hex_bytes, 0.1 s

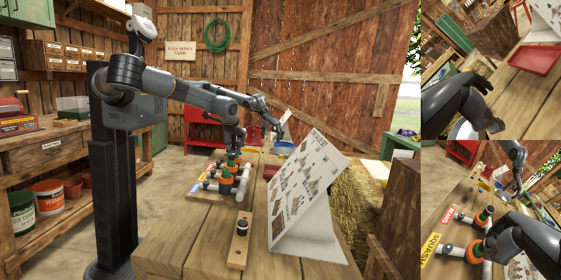R 101 290 954, 0 100 0, 55 0 84, 21, tips 16 26 124, 25 64 125, 6 63 124, -14 43 56. L 346 302 1293, 0 100 1, -85 -1 53, 70, tips 17 -3 124, 27 -90 125, 6 -90 125, -13 -40 67. Base. Camera 431, 1 25 97, 100 -4 0

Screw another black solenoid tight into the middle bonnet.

8008008007FE800999EEC800800800800800800800800800800800800800800800800800800451800800800800800800800800800800800800800800800
